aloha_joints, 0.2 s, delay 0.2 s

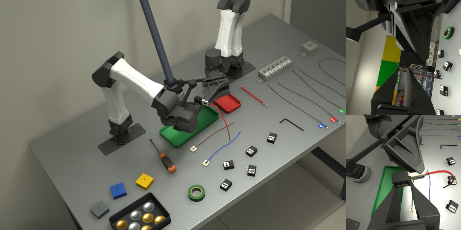R joints 22 -1 113 63 41 93, 261 -47 184, -23 72 -65, 93 35 6, 27. L joints 64 -11 161 -66 123 83, 282 -19 205, 86 -50 9, 11 0 -99, 19. Camera 1303 -730 1441, -61 33 -72, 57 82 -10
[1.110, -0.189, 2.805, -1.158, 2.154, 1.457, 0.25, 0.391, -0.020, 1.964, 1.097, 0.713, 1.619, 0.36]

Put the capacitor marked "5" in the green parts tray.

[1.113, -0.190, 2.806, -1.158, 2.156, 1.475, 0.12, 0.390, -0.022, 1.965, 1.085, 0.714, 1.593, 0.23]
